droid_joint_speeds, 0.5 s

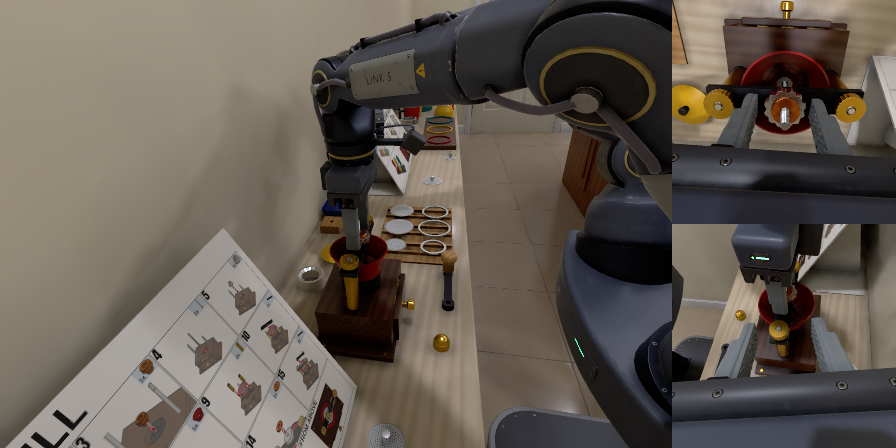R joints 9 41 19 68 24 81 -99, 537 -65 1043, -17 81 -56, 98 21 0, 50. L joints -10 43 26 74 -35 80 -140, 516 38 977, -1 0 -100, 5 100 0, 48. Torso joints 461. Base. Camera 394 531 1285, 26 -83 -50, -96 -25 -9

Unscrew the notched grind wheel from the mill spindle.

[0.00, 0.00, 0.00, 0.00, 0.00, 0.00, 0.00, 0.55, 0.01, -0.01, 0.00, 0.01, 0.00, -0.02, 0.00, 0.76, 0.000, 0.000, 0.000, 0.000]
